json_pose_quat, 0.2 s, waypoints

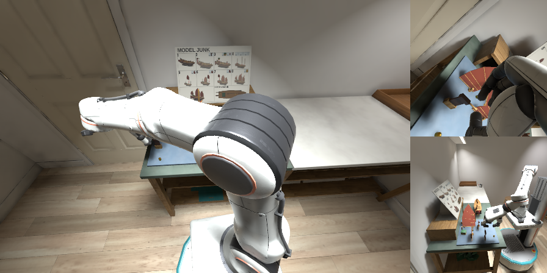R 520 326 143, 2 -29 -96, 100 -5 4, 13, tips 24 42 155, 25 90 157, 9 62 105, -14 57 94, -30 55 85. Base. Head -8 47. Camera 20 147 648, 67 -10 -73, -14 -99 0
{"arm": {"position": [0.520, 0.326, 0.143], "rotation": [0.115, 0.719, 0.679, -0.095], "gripper": 0.013, "thumb": [0.024, 0.042, 0.155], "index": [0.025, 0.090, 0.157], "middle": [0.009, 0.062, 0.105], "ring": [-0.014, 0.057, 0.094], "little": [-0.030, 0.055, 0.085]}, "base": [0.000, 0.000, 0.000], "head": [-0.140, 0.822]}

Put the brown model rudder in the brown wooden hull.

{"arm": {"position": [0.543, 0.323, 0.137], "rotation": [0.133, 0.717, 0.676, -0.104], "gripper": 0.012, "thumb": [0.024, 0.043, 0.155], "index": [0.024, 0.090, 0.157], "middle": [0.009, 0.062, 0.106], "ring": [-0.015, 0.057, 0.094], "little": [-0.029, 0.056, 0.085]}}
